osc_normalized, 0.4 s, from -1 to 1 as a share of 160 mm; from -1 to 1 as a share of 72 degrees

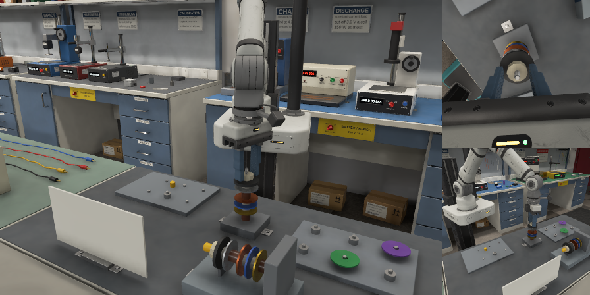R 636 91 141, 0 0 -100, 82 -57 0, 39. Base. Camera 1400 225 466, -92 -23 -32, -25 97 0

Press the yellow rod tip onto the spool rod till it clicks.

[-0.039, -0.065, 0.142, 0.000, 0.000, 0.000, 0.30, 0.000, 0.000, 0.000]
